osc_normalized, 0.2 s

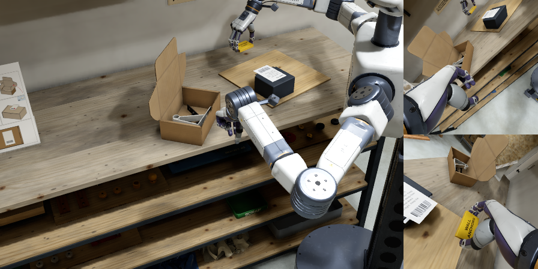R 566 -405 147, 0 0 -100, 60 80 0, 70, tips 15 4 124, 24 89 125, 7 89 125, -10 42 56, -22 42 51. L 448 234 171, 0 0 -100, -51 86 1, 26, tips 15 -26 124, 24 -67 125, 6 -67 126, -10 -40 66, -22 -39 59. Base. Camera 168 1437 1121, 24 -76 -61, -96 -28 -3

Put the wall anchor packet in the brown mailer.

[0.040, 0.271, -0.001, 0.001, 0.000, 0.073, -0.16, 0.000, 0.000, 0.000, 0.000, 0.000, 0.000, 0.000, 0.000, 0.000, 0.000, 0.000, 0.000, 0.000, 0.000, 0.000, 0.000, 0.000, 0.000, 0.000, 0.000, 0.000, 0.46, 0.000, 0.000, 0.000, 0.000, 0.000, 0.000, 0.000, 0.000, 0.000, 0.000, 0.000, 0.000, 0.000, 0.000, 0.000, 0.000, 0.000, 0.000]
